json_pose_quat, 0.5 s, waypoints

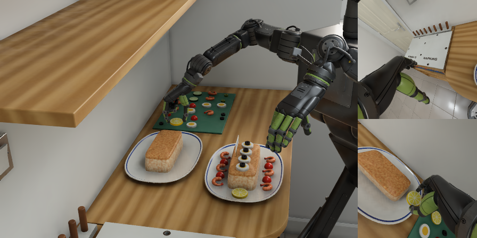R 352 -489 86, 7 15 -99, 88 -48 -1, 29, tips 15 15 124, 15 75 125, 6 44 71, -10 41 63, -21 40 57. L 431 178 317, 0 0 -100, -100 0 0, 96, tips 15 12 123, 21 -106 124, 4 -106 125, -13 -107 122, -28 -104 102. Base. Camera 1171 915 858, -46 -78 -43, -85 52 -4
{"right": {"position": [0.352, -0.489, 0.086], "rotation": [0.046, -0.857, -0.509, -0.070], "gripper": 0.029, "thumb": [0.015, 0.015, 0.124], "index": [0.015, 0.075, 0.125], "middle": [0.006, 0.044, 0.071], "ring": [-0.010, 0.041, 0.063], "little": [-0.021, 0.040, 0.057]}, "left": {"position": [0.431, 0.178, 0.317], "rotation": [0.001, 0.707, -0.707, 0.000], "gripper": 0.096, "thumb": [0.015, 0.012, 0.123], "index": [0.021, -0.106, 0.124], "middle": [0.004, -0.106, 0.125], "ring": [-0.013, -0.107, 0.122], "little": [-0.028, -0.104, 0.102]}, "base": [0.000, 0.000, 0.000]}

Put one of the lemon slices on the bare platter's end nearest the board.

{"right": {"position": [0.360, -0.496, 0.053], "rotation": [0.048, -0.848, -0.524, -0.070], "gripper": 0.014, "thumb": [0.015, 0.019, 0.124], "index": [0.015, 0.072, 0.125]}}
